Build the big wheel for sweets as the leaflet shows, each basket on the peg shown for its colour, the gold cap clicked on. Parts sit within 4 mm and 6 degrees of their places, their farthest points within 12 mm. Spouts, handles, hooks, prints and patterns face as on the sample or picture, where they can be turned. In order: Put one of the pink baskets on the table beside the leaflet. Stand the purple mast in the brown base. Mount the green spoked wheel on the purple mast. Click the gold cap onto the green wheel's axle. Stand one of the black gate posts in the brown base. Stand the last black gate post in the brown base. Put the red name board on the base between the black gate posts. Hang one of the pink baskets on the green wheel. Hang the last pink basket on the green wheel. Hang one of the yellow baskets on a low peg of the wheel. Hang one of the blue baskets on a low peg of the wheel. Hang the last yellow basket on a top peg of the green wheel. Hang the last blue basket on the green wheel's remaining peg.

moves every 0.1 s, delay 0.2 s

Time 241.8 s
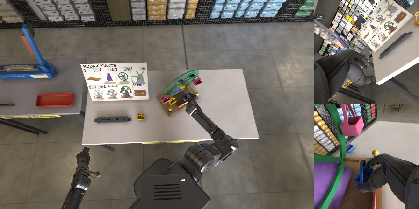C569 R556789378451566556586531539047t513508604i520567605m505567605r491536547l482535543e593732281 L399766274482593533514536408028t513481604i520441605m505440605r492466555l482468550e398710167

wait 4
R500499499
hold
hold
R499499501500500499500
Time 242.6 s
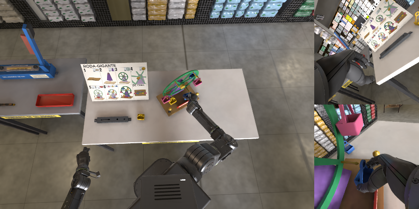C569 R557790379451566557587531539047t513508604i520567605m505567605r491536547l482535543e593732282 L399766274482593533514536408028t513481604i520441605m505440605r492466555l482468550e398710167

R499499502
R498499505
R497499506500500499500
R496498508
R494498510
